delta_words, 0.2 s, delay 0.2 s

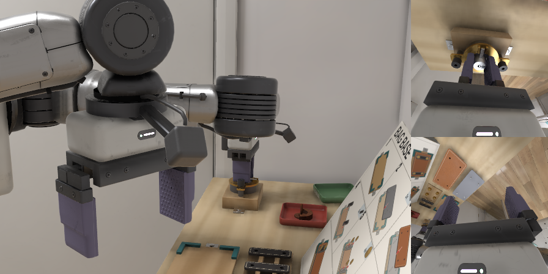R -68 205 481, 0 100 0, -73 0 -68, 94. L 86 409 1227, 0 100 0, -27 0 -96, 24. Base. Camera 473, 0 25 97, 100 0 0

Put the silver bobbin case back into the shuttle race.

L right 0 tipaway 0 open 22 B500500500
